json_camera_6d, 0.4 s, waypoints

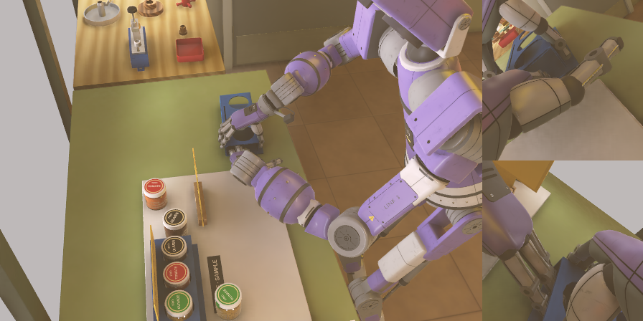R 1 -48 1493, -12 70 71, -99 -1 -15, 94, tips 15 -8 123, 21 103 125, 4 100 127, -12 102 122. L 12 55 1460, -4 61 79, 13 79 -60, 72, tips 109 -60 58, 25 -140 102, 5 -154 101, -16 -140 103. Base. Camera 1069, 1 -69 -72
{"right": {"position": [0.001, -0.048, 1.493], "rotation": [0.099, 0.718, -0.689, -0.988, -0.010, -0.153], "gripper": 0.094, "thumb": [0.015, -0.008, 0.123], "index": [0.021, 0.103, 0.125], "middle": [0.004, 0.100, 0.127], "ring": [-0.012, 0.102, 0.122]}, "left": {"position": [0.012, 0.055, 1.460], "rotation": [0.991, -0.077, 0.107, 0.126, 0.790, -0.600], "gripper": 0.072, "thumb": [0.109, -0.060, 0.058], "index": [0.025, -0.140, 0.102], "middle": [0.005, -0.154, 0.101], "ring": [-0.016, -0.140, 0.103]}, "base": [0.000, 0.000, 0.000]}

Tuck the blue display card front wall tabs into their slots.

{"right": {"position": [0.002, -0.045, 1.496], "rotation": [0.102, 0.715, -0.692, -0.990, 0.007, -0.139], "gripper": 0.082, "thumb": [0.014, -0.006, 0.123], "index": [0.021, 0.095, 0.126], "middle": [0.004, 0.099, 0.126], "ring": [-0.012, 0.102, 0.122]}, "left": {"position": [0.014, 0.070, 1.468], "rotation": [0.990, -0.097, 0.102, 0.141, 0.729, -0.670], "gripper": 0.056, "thumb": [0.109, -0.060, 0.058], "index": [0.023, -0.127, 0.113], "middle": [0.005, -0.154, 0.102], "ring": [-0.016, -0.127, 0.114]}, "base": [0.000, 0.000, 0.000]}
